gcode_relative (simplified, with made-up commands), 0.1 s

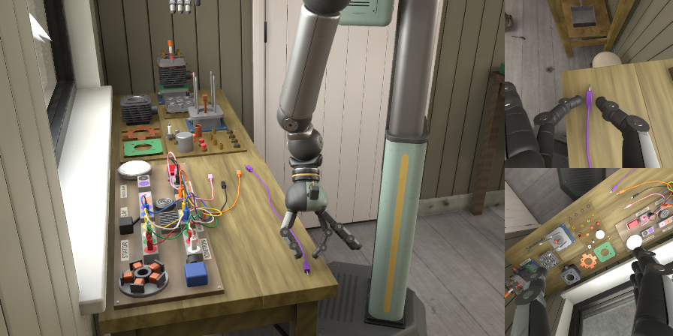R 547 40 454, 0 0 -100, 0 100 0, 126, tips 0 -75 145, 23 74 147, 0 74 147, -23 74 147. L 89 635 41, -13 55 -83, 97 25 1, 19, tips 0 20 145, 23 -103 129, 0 -17 147, -23 -103 129. Base. Camera -33 1587 686, 22 -88 -43, -97 -24 -1

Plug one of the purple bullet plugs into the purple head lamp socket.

T2 G91 G1 X0.3 Y0.4 Z-8.0 A1.8 B0.1 C0.1 S19.5
